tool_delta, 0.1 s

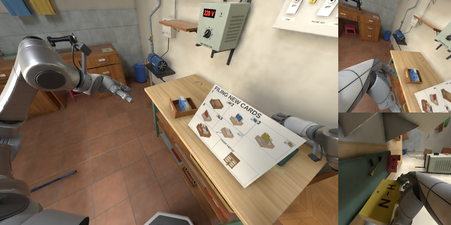R 608 483 392, 61 64 46, -60 0 80, 104, tips 9 -13 130, 26 122 128, 7 122 129, -11 119 128. L -155 275 389, 78 62 10, 38 -34 -86, 104, tips 9 10 133, 25 -112 135, 6 -113 135, -11 -113 131. Base. Camera 1395, 0 69 72, 100 0 0

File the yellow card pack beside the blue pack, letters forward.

R491507502501500501500t498526503i498480506m500490502r500500499 L500500500500500500500 B500500500
